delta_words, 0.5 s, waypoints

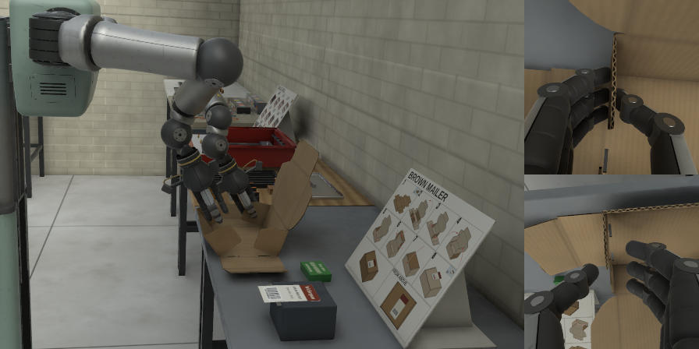R -89 497 1551, 44 89 9, -18 0 98, 28, tips 0 -23 144, 23 23 147, 0 23 146, -23 23 147. L 2 566 1798, 50 86 9, 19 0 -98, 0, tips 0 7 144, 23 -8 147, 0 -7 146, -23 -7 146. Base. Camera 1415, 1 24 97, 100 -5 0

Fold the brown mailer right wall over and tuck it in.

R right 24 down 50 away 1 tipright 2 close 12t500506500i500492500m500492500r500492500 L right 1 down 9 tipleft 1t500474484i500518492m500515494r500513494
